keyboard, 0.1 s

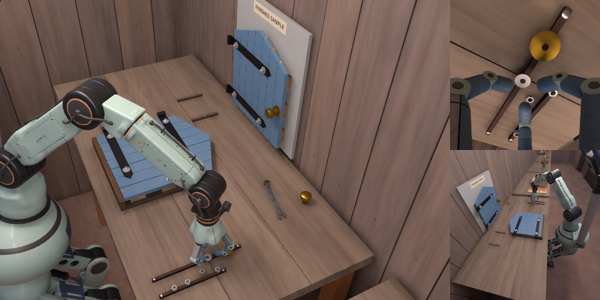R -29 1038 771, 0 100 0, 44 0 -90, 34, tips 0 -25 133, 22 12 133, -22 12 132. Base. Camera 1070, 1 65 76, 100 -2 0

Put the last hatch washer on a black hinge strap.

> f7
